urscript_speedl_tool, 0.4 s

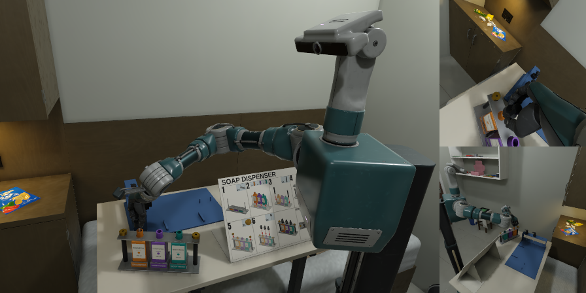R -240 565 763, -2 100 -2, -61 0 79, 23, tips 15 29 124, 23 66 125, 6 67 125, -10 44 56, -22 42 51. Base. Camera 741, 2 36 93, 100 -5 0

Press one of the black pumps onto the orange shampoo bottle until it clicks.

speedl(in_tool([-0.002, 0.000, 0.028, 0.00, 0.00, 0.00]), a=5)
rq_move(235)
set_thumb([0.000, 0.000, 0.000])
set_index([0.000, 0.000, 0.000])
set_middle([0.000, 0.000, 0.000])
set_ring([0.000, 0.000, 0.000])
set_little([0.000, 0.000, 0.000])
set_base([0.000, 0.000, 0.000])
